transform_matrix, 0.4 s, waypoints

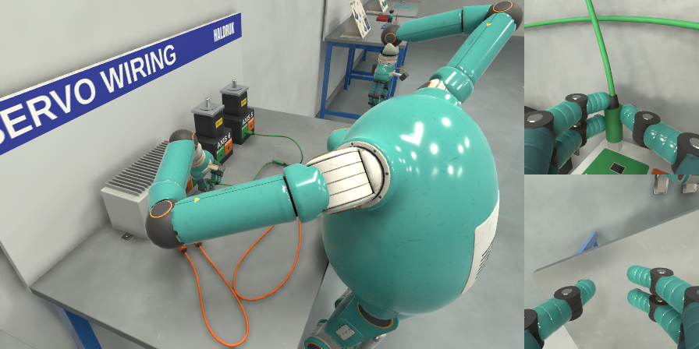R 267 -467 196, 1 1 -100, 0 100 1, 27, tips 0 -22 145, 12 21 147, -12 21 147. L 502 144 56, 15 -49 -86, -19 84 -51, 8, tips 0 15 145, 12 -9 146, -12 -11 147. Base. Camera -213 709 699, 55 -61 -57, -75 -67 0
right matrix: -1.000 -0.001 0.008 0.267 -0.001 1.000 0.007 -0.467 -0.008 0.007 -1.000 0.196; gripper: 0.027; thumb: 0.000 -0.022 0.145; index: 0.012 0.021 0.147; middle: -0.012 0.021 0.147
left matrix: -0.972 -0.185 0.145 0.502 -0.233 0.838 -0.493 0.144 -0.031 -0.513 -0.858 0.056; gripper: 0.008; thumb: 0.000 0.015 0.145; index: 0.012 -0.009 0.146; middle: -0.012 -0.011 0.147
base: 0.000 0.000 0.000

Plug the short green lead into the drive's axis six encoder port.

right matrix: -1.000 -0.001 0.007 0.267 -0.001 1.000 0.007 -0.467 -0.007 0.007 -1.000 0.196; gripper: 0.026
left matrix: -0.972 -0.185 0.148 0.507 -0.234 0.839 -0.490 0.146 -0.034 -0.511 -0.859 0.054; gripper: 0.000; thumb: 0.000 -0.007 0.134; index: 0.012 0.006 0.139; middle: -0.012 0.007 0.139
